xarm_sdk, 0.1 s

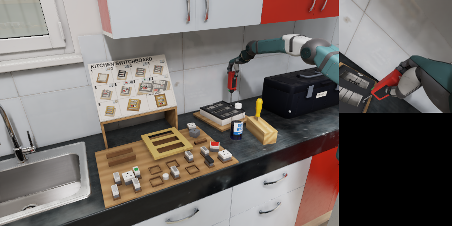R 8 -815 265, -2 -18 -98, -8 -98 18, 37, tips 16 21 124, 21 73 125, 4 72 125. Base. Camera 871 258 652, -34 -84 -42, -92 40 -6
arm.set_servo_cartesian([8.1, -815.3, 265.4, 169.4, 0.3, -4.4])
arm.set_gripper_position(324)
arm.move_thumb(15.6, 21.0, 124.5)
arm.move_index(20.9, 72.9, 125.2)
arm.move_middle(3.8, 72.4, 125.1)
base.move(0.0, 0.0, 0.0)

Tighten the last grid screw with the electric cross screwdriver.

arm.set_servo_cartesian([8.0, -815.4, 260.4, 169.6, 0.3, -4.5])
arm.set_gripper_position(191)
arm.move_thumb(18.6, 50.9, 115.5)
arm.move_index(20.4, 53.1, 120.0)
arm.move_middle(4.1, 61.6, 122.0)
